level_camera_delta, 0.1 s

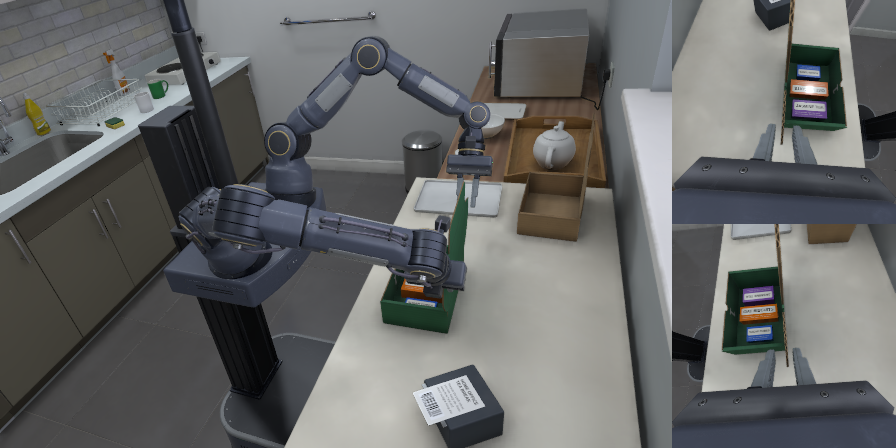R 124 708 789, 20 82 54, 93 0 -36, 24. L 242 708 1097, -21 82 -54, -93 0 36, 24. Base. Camera 899, -8 55 83, 99 14 0

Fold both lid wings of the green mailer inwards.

R500500500500501500476 L500500499500500500476 B500500500
